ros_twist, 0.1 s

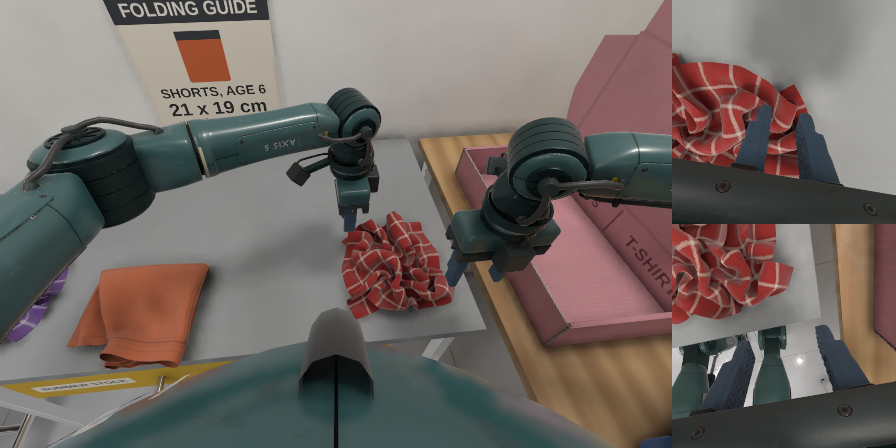R 351 -200 912, 1 -1 -100, 12 -99 1, 56. L 498 -23 865, 0 0 -100, 99 10 0, 23. Base. Head 0 50. Camera 106 0 1315, 64 0 -76, 0 -100 0

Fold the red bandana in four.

right_twist: {linear: {x: 0.000, y: 0.000, z: 0.000}, angular: {x: 0.00, y: 0.00, z: 0.00}}
right_gripper: {position: 0.056}
left_twist: {linear: {x: 0.002, y: -0.026, z: -0.012}, angular: {x: 0.00, y: 0.00, z: 0.00}}
left_gripper: {position: 0.023}
cmd_vel: {linear: {x: 0.000, y: 0.000}, angular: {z: 0.00}}
head: {pan: 0.00, tilt: 0.00}
